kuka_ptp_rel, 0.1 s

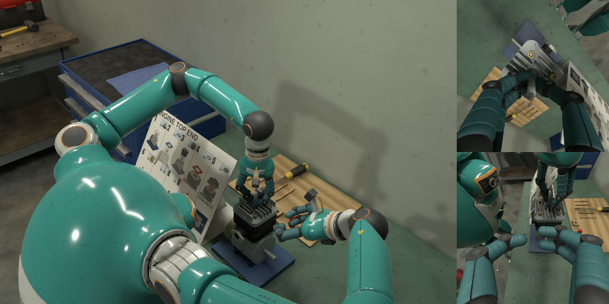R joints 15 106 -2 121 -20 62 -169, 319 -217 288, -7 83 -56, 100 7 -1, 16, tips 0 -17 129, 12 16 130, -12 16 131. L joints 118 28 -76 98 -74 87 -135, 360 -77 243, 1 1 -100, -66 75 0, 4, tips 0 11 145, 12 -11 146, -12 -8 145. Torso joints 468. Base. Camera -235 -659 1017, 52 61 -60, 76 -65 0

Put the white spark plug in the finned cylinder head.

R: GRIP(15.7)
L: PTP_REL {A1 0.14, A2 -0.01, A3 0.06, A4 -0.03, A5 0.10, A6 0.04, A7 0.10}
L: GRIP(5.2)
L: SET_middle({middle_x 0.0, middle_y -1.1, middle_z -0.1})
